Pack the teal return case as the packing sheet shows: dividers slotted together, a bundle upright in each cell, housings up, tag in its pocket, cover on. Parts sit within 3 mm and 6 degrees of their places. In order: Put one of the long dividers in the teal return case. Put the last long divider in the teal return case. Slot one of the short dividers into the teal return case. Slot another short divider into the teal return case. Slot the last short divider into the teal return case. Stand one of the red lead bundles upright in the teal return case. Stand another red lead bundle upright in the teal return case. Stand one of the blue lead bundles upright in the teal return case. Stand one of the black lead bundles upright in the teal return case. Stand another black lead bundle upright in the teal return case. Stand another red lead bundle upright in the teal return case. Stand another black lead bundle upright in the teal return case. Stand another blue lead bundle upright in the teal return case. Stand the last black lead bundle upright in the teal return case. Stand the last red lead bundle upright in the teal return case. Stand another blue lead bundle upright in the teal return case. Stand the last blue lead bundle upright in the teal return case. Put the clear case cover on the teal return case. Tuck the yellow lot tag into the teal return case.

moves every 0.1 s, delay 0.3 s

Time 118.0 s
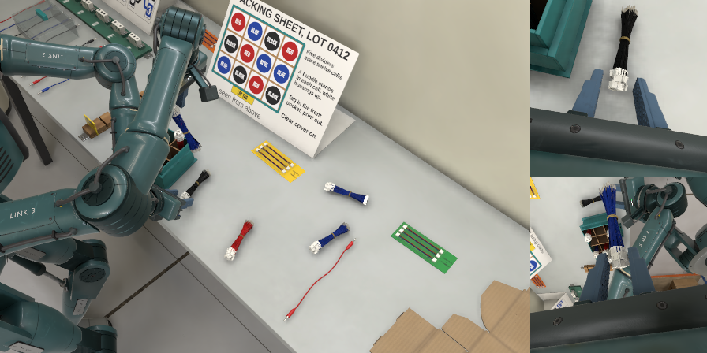C552 R456695438479597514444500417023e448663359 L452783450538569561585500447038e419704479

hold
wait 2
L499484500498500502500
L496468501495500503500
L490458502492500505500
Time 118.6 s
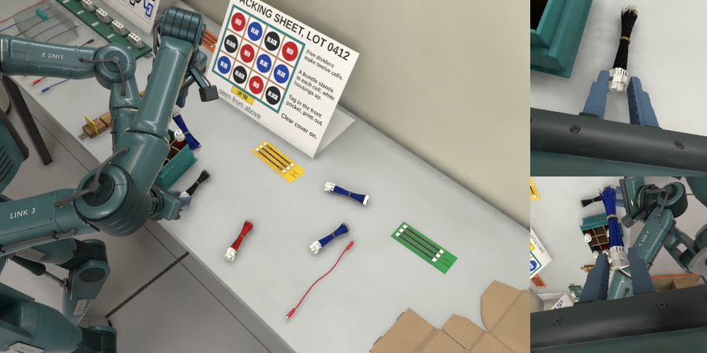C552 R456695438479597514444500417023e448663359 L452783450538569561585500447024e419704479

L483453502490500507500e496466533
L479451502488500508500
L476452503488500509500
L474454506488501509500
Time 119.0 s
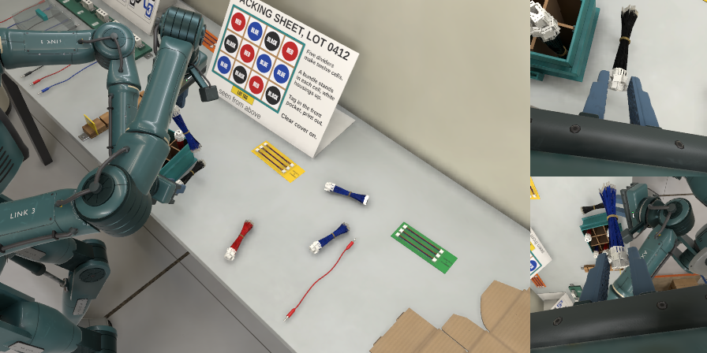C552 R456695438479597514444500417023e448663359 L448768450534577554585500447024e419696486

R499502502 L474455511488501509500
R497512510 L474459520489500509500
R495524520 L475465529489500509500
R494532528 L479475538488500509500
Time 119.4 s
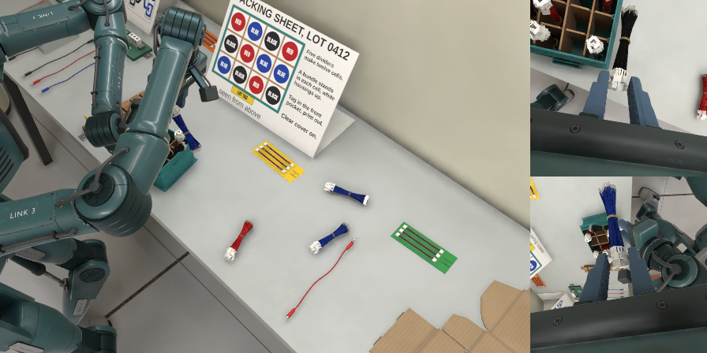C552 R456695438479597515444500417023e448663359 L437748452524590537584500445024e414684502

R493536531 L482484545488500509500
R493537531 L486492549488500509500
R492537530 L490497550488500508500
R492537531 L497500551488500508500e446507526
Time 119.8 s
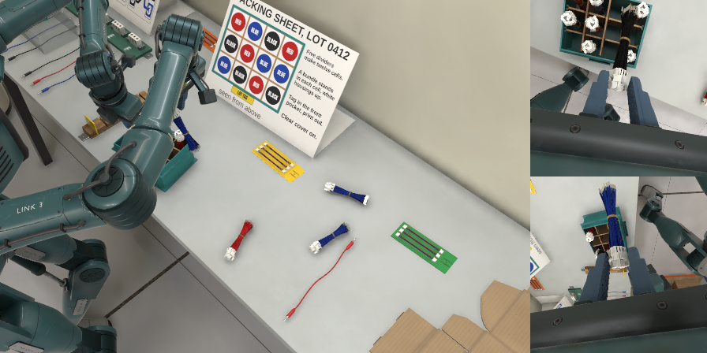C552 R453706447479597514444500417023e449666365 L427734466512597519584501445024e398678523

R493537531 L504500551488500509500e457504517
R494533528 L514500548488500509500
R495528523 L523500544489501508500
R497516513 L529500536490501507500
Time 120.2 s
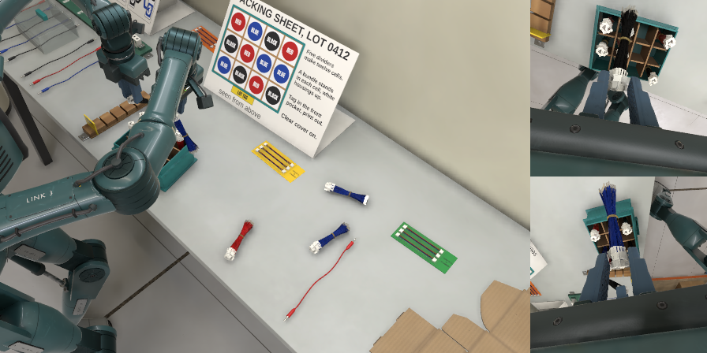C552 R450721459479597514444500417023e448674377 L424732485501600502583500445024e372681540

L530500526491501506500
L519500513495500503500
L507500503499500501500
R499499500
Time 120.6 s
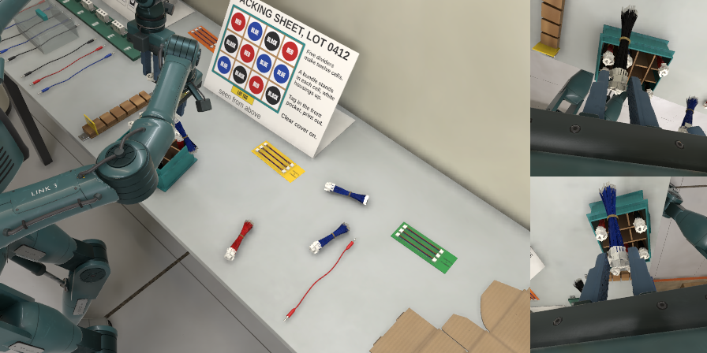C552 R447732469479597515444500417023e445680386 L432732505489598483583500444024e368683541

hold
hold
L500500500
R495500503502500504500
R487501509506500510500
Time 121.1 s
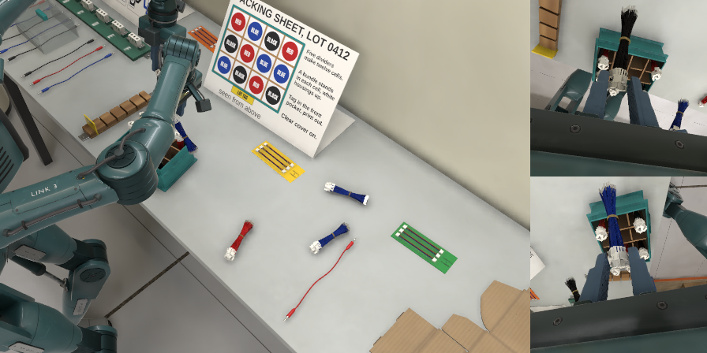C552 R447732469479597515444500417023e446680386 L437732508485597478583500444024e373683540

R481502513509500513500
R480502515511500515500
R480504514511500515500
R481506513510500515500
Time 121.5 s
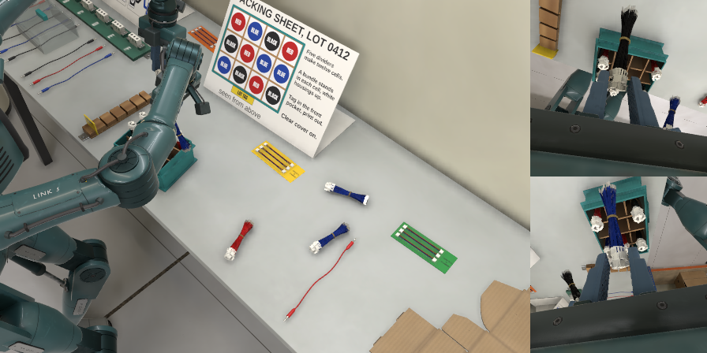C552 R443732472469593520444500417023e446683386 L437732508485597479583500444024e373683540

R483509511510500514500
R487515508509500513500
R492522505506500510500
R497529502503500504500
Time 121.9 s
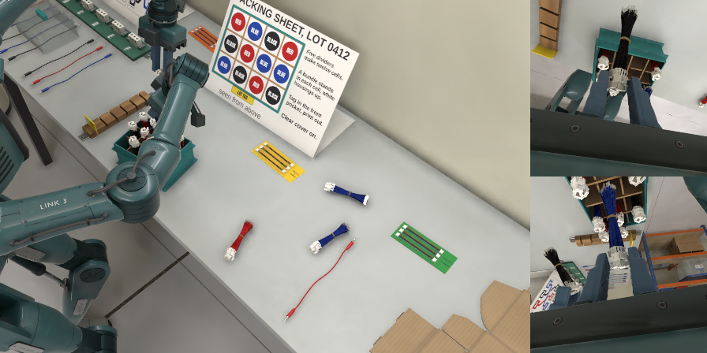C552 R435734478449579534444500417023e446692385 L437732508485597479583500444024e373683540

R499533501
R500534500
R500534499
R500533499
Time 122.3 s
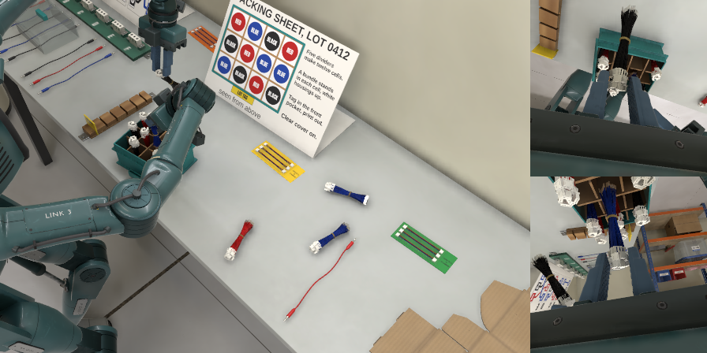C552 R432745479441570540444500417023e444703384 L437732508485597479583500444024e373683540

R501525499
R501511500
R500502500
hold
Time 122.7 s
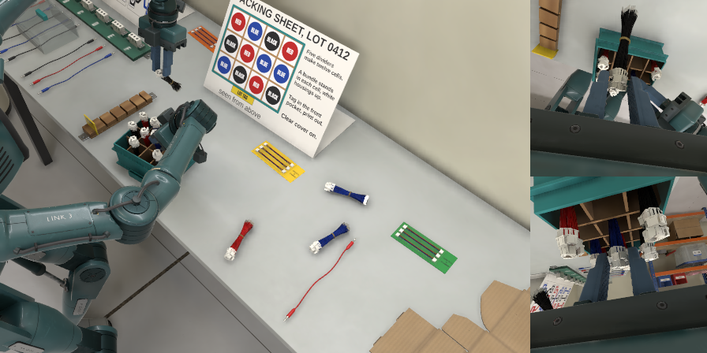C552 R432759479441570540444500417023e441710386 L437732508485597479583500444024e373683540

hold
R500500500500500500510
R500500500500500500505
hold
hold
